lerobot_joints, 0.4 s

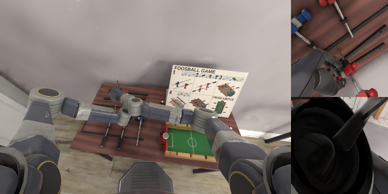R joints 4 50 -85 79 -11 -37 -6, 558 162 170, 91 1 -42, -1 100 1, 6, tips 14 31 124, 16 60 125, 6 44 67, -9 40 60, -20 38 55. L joints 28 70 -129 91 3 -63 -69, 560 133 86, 100 0 -3, 3 -7 100, 8, tips 15 -35 123, 24 -59 125, 6 -57 124, -10 -41 59, -20 -38 54. Torso joints 648. Base. Head 0 53. Camera 109 1 701, 60 0 -80, 0 -100 0
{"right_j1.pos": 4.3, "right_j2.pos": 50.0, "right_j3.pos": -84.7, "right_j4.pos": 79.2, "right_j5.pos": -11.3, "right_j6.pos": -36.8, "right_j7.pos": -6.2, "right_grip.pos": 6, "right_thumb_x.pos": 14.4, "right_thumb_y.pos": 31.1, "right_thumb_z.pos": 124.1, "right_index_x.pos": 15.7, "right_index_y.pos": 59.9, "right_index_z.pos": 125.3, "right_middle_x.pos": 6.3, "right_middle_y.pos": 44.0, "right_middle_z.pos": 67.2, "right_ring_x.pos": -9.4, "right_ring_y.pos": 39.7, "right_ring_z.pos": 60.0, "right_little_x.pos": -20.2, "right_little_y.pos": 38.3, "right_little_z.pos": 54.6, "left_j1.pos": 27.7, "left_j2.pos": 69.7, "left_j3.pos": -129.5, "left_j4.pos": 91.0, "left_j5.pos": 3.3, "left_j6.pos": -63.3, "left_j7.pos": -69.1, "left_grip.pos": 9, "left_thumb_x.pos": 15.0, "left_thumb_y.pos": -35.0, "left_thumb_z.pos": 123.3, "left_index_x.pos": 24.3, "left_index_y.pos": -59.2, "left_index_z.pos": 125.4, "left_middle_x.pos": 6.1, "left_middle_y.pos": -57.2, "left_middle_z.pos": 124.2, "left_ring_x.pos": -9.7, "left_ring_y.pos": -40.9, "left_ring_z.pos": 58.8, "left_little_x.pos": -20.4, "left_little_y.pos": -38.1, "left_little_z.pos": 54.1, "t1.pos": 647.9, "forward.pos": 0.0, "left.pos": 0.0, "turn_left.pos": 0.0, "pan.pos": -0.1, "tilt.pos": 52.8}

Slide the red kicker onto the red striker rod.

{"right_j1.pos": 4.2, "right_j2.pos": 50.3, "right_j3.pos": -84.6, "right_j4.pos": 79.4, "right_j5.pos": -11.0, "right_j6.pos": -37.1, "right_j7.pos": -6.3, "right_grip.pos": 0, "right_thumb_x.pos": 16.2, "right_thumb_y.pos": 38.8, "right_thumb_z.pos": 122.1, "right_index_x.pos": 16.7, "right_index_y.pos": 52.5, "right_index_z.pos": 123.2, "right_middle_x.pos": 6.2, "right_middle_y.pos": 43.9, "right_middle_z.pos": 67.5, "right_ring_x.pos": -9.5, "right_ring_y.pos": 39.9, "right_ring_z.pos": 59.6, "right_little_x.pos": -19.7, "right_little_y.pos": 38.2, "right_little_z.pos": 54.7, "left_j1.pos": 27.7, "left_j2.pos": 69.6, "left_j3.pos": -129.6, "left_j4.pos": 90.9, "left_j5.pos": 3.2, "left_j6.pos": -63.2, "left_j7.pos": -69.0, "left_grip.pos": 0, "left_thumb_x.pos": 18.0, "left_thumb_y.pos": -57.4, "left_thumb_z.pos": 114.1, "left_index_x.pos": 21.4, "left_index_y.pos": -45.9, "left_index_z.pos": 120.0, "left_middle_x.pos": 5.4, "left_middle_y.pos": -47.7, "left_middle_z.pos": 119.6, "left_ring_x.pos": -10.0, "left_ring_y.pos": -40.4, "left_ring_z.pos": 58.8, "left_little_x.pos": -19.8, "left_little_y.pos": -38.9, "left_little_z.pos": 54.2, "t1.pos": 648.0, "forward.pos": 0.1, "left.pos": 0.1, "turn_left.pos": 0.0, "pan.pos": -0.2, "tilt.pos": 52.7}
